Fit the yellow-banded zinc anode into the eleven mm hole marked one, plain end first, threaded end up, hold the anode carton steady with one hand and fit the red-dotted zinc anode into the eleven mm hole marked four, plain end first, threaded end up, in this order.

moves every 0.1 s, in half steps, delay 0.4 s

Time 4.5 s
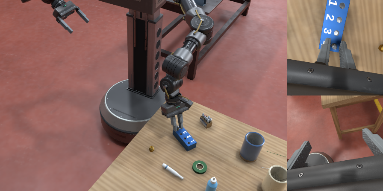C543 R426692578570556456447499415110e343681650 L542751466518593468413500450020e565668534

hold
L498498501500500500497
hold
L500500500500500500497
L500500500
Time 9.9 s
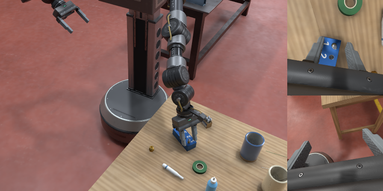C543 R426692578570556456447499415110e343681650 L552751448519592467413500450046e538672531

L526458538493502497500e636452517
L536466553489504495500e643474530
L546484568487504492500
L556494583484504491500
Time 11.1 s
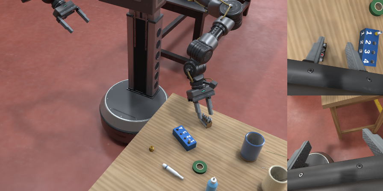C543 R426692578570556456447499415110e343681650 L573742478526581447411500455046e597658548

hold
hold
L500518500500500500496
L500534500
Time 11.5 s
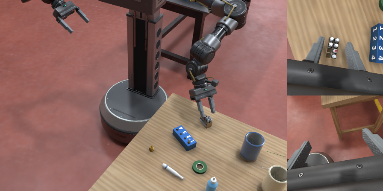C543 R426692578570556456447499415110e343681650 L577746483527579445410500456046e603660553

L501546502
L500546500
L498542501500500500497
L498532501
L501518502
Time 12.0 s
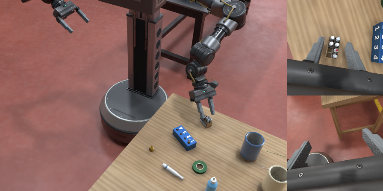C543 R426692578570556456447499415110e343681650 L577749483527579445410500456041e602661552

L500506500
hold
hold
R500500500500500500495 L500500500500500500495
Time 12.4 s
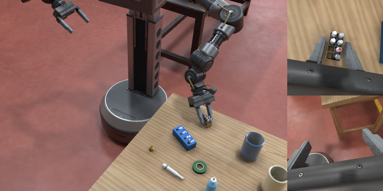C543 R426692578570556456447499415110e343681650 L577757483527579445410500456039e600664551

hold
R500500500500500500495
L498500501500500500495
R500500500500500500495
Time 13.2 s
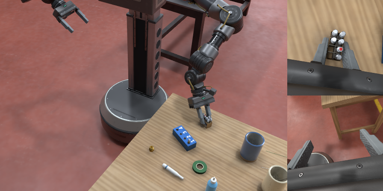C543 R426692578570556456447499415095e343681650 L576758483527579445410500456029e600665551

L500500500499500498495
R498500501500500500495
hold
R500500500500500500495
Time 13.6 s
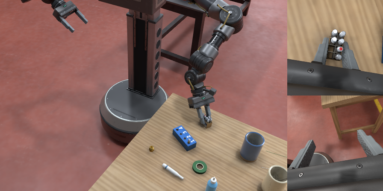C543 R426692578570556456447499415085e343681650 L576758483527579445410500456027e600665551

hold
R500500500500500500495
R500500500
hold
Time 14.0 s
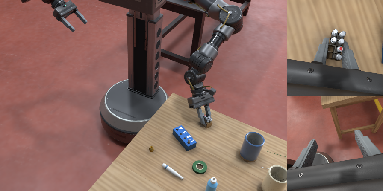C543 R426692578570556456447499415075e343681650 L576758483528579445410500456027e600665551

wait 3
L500490500
L500476500
L498456501
L497438502500502500500e510470508
L483430507500508500500
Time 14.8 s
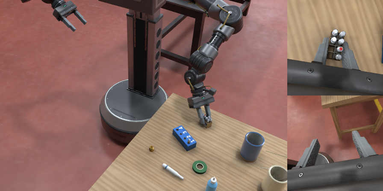C543 R426692578570556456447499415070e343681650 L576758483528579445410500456027e600665551

L460432515500516500500
L441446523500526500500
L431470527500532500500
R507506496499502498500 L424488530500534500500
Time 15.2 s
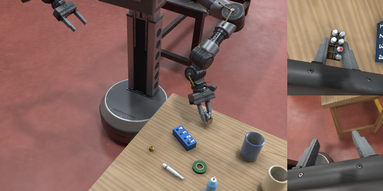C543 R426692578570557456447499415070e343681650 L576751483527579445410500456027e602662552

R520516487497502495500 L423496532500534500500
R540530473494504492500 L423494532500536500500
R555544461491508489500 L425494531501536502500
R569552452488510486500 L424494530501536502500
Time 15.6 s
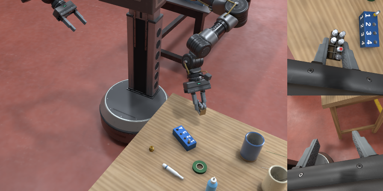C543 R426692578570556456447499415070e343681650 L566740487518579441404500471027e604658554

R575558447487512484500 L423494532501534502500
R576560444487512484500 L423494532500534500500e488498489
R577562446487512484500 L421494533500536500500e485496488
R577560446487512484500 L424494534500536500500
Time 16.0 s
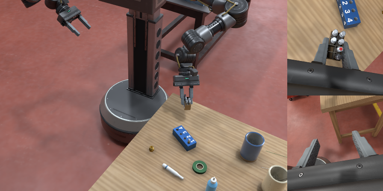C543 R433698573571551452445499417070e348689648 L551739494504579438400501495027e604658554

R577560446487512484500 L425496536500534500500
R577560446487514484500 L424494534500534500500
R574560445487514484500 L426494533501534502500
R576560444486512483500 L424494534501536502500
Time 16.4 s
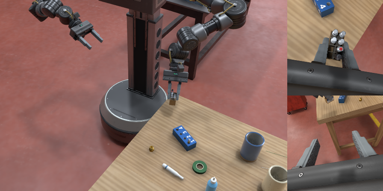C543 R448709562572539443439498421070e361707644 L536738500489579440402501519027e602658552

R576560444484512484500 L424494537500536500500
R575560447486512486500 L425494536500536500500e472500480
R574556445488512486500 L427494535500534500500e470496477
R570544443489510488500 L432494531501530502500
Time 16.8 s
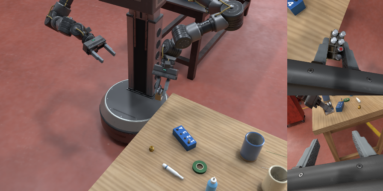C543 R463721551571527435433499426070e379724644 L521738507475579444409501542027e598659549

R566526441493508493500 L442494529500526500500
R555512446 L457496522500522500500
R540502456499502498500 L470496516500516500500
R524500472 L479496509501508502500
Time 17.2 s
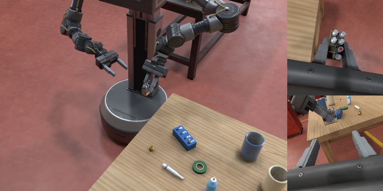C543 R478733540568514428427500431070e400733644 L506737514462579452422501563027e592659545

hold
L497498502500502500500
hold
R500498500
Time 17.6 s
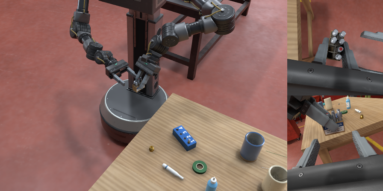C543 R490737529566509425425500434070e413732636 L497736519455579459433501574027e588660542

hold
hold
R509500489500500500495
R519500478
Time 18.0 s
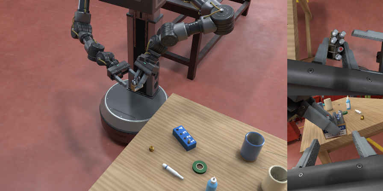C543 R491737527566509425425500434070e414731634 L495736520454579460434500575027e587660542

R524498472e517478467
R524498472e517476467
R524498474e516478470
R520498479e517482474
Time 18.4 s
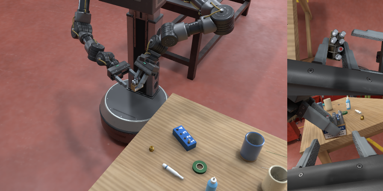C543 R491737526566509425425500434070e415731634 L495736520454579460434500575027e587660542

R511500488e509490484
Re504496495
hold
hold
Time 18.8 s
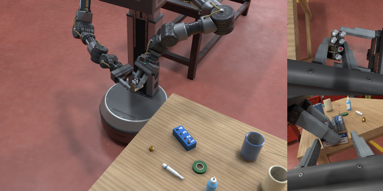C543 R496737521566508425425500434065e419727627 L495736520454579460434500575027e587660542

hold
R500500500500500500495
hold
hold
R499498503500500500495
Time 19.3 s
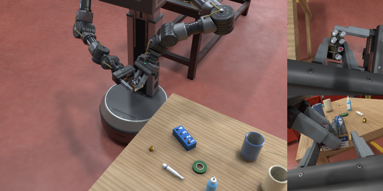C543 R498737519566509425425500434065e420725625 L495736520454579460434500575027e587660542

hold
R498500501500500500495
hold
R500500500
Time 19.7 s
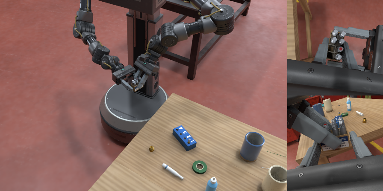C543 R498737519566509425425500434055e420725625 L495736520454579460434500575027e587660542

hold
R500500500500500500495
hold
R500500500500500500505
hold
L498498501500500500517
hold
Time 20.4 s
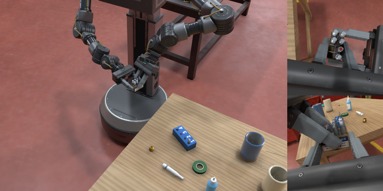C543 R498737519566509425425500434053e420725625 L495736520454579460434500575027e587660542

hold
L501500502
R500498500498500501505 L501498502
L501484502
L500468500
R499498503 L500452500
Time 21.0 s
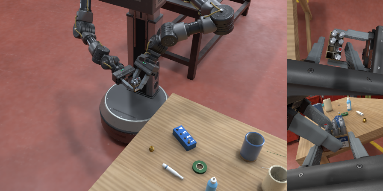C543 R498737519566509425425500434053e420725625 L495736520454579460434500575044e587660542

L498444501498500501500
L500446507496500505500
L501456512492500510500
L501470512492500510500
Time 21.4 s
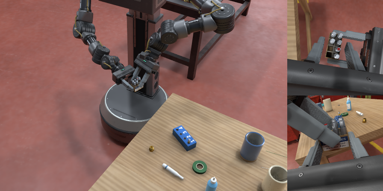C543 R498737519566509425425500434053e420725625 L495732520454579460434500575044e587658542

R500498500 L499482510491500508500
L499492506
L499498503
hold
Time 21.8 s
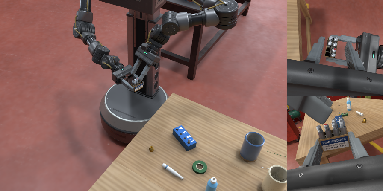C543 R498737519566509425425500434053e420725625 L495722521451576457434500575044e590654543

hold
L500500500501500502495
hold
L500508500
L500516500
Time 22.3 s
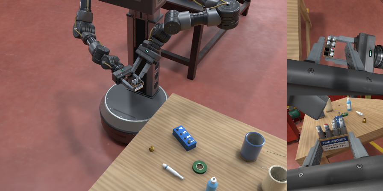C543 R498737519566509425425500434053e420725625 L495720522449573455434500575044e592655545

L500520500500500500495
L500520500
L499520503500500500495
L499520503
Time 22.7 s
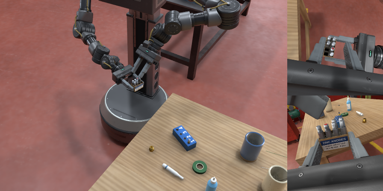C543 R498737519566509425425500434053e420725625 L495721522448573455434500575039e593655545

L498516501500500500495
L500510500
L500504500500500500495
hold
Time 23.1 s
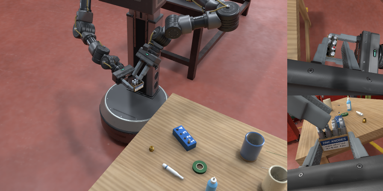C543 R498737519566509425425500434053e420725625 L495725522448573455434500575029e593658545

L500500500500500500496
hold
hold
L499500503500500500495
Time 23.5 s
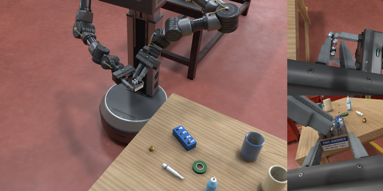C543 R498737519566509425425500434053e420725625 L495728522448573455434499575019e593660545

hold
L500500500500500500497
L500500500e499492498
hold
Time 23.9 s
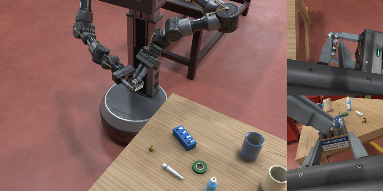C543 R498737519566509425425500434053e420725625 L495728522448573455434499575015e593660545

hold
L500496500500500500497
L500486500
L500474500
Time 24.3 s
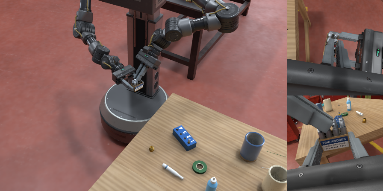C543 R498737519566509425425500434053e420725625 L495728522448573455434499575007e593659545

L498464501
L498454501
L498444501
L509444489500494500500
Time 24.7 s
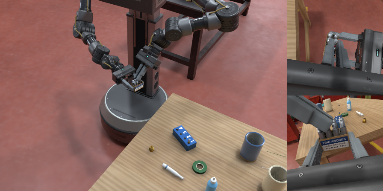C543 R498737519566509425425500434053e420725625 L495727522448573455434499575006e593658545

L528454467500484500500
L549474441500474500500
L565498421499466498500
L574518409499462498500e518500512
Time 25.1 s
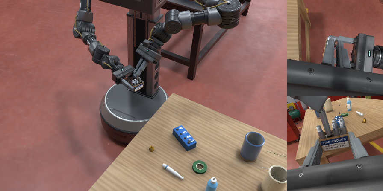C543 R498737519566509425425500434053e420725625 L495718522448573455434499575006e593653545

L576532408500462500500
L577540410500460500500
L578542412499460498500
L576544413499460498500
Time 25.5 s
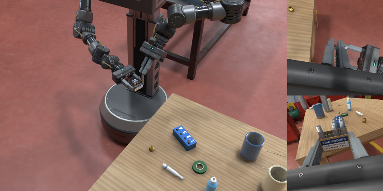C543 R498737519566509425425500434053e420725625 L504712511456573448423499564006e596650547

L576544413500460500500
L575544414500460500500
L576544413499460498500
L565548425499466498500e473516482
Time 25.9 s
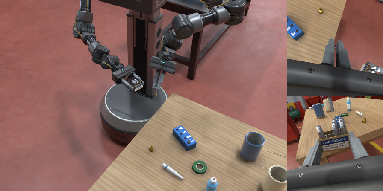C543 R498737519566509425425500434053e420726625 L517719495470573439410499544006e598652549

L549552443497474499500e474516483
L530552466497484499500
L518550483500490500500
L507534493500496500500
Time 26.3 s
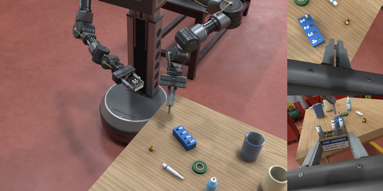C543 R498737519566509425425500434053e420726625 L532727477487574434402500518006e595656547

L503516498
L500504500
hold
hold
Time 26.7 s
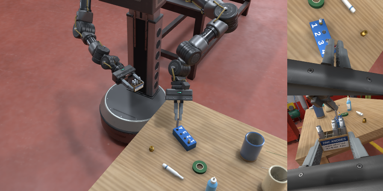C543 R498737519566509425425500434053e420725625 L541739466499573432400500502006e591660544

hold
L500500500
L499502498
L499504498
L498506501
L498508501
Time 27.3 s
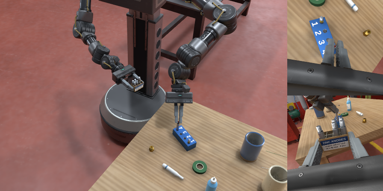C543 R498737519566509425425500434053e420725625 L541741466499573432400500501006e591661544

L500508500
hold
hold
hold
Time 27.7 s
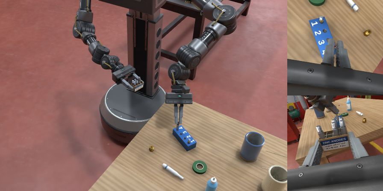C543 R498737519566509425425500434053e420725625 L541742466499573432400500501006e590661544

hold
hold
L498498501
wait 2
L498506501
L498514501
L498522501
L498522501
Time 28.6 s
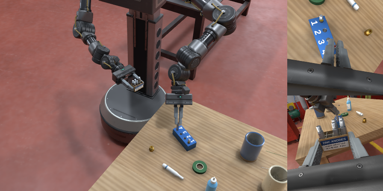C543 R498737519566509425425500434053e420725625 L541743466499573432400500501006e590662544

L499516503
L500510500
hold
hold
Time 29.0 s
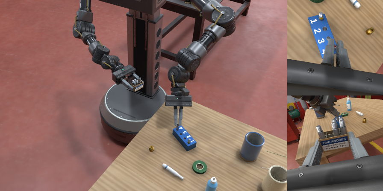C543 R498737519566509425425500434053e420725625 L541746466499573432400500501006e589663543

hold
L499504503500500500536
hold
hold
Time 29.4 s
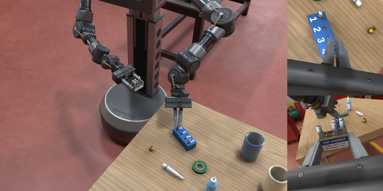C543 R498737519566509425425500434053e420725625 L541748466499573432400500501006e589664543

L500502500
hold
L500498500
L501496502
L500480500
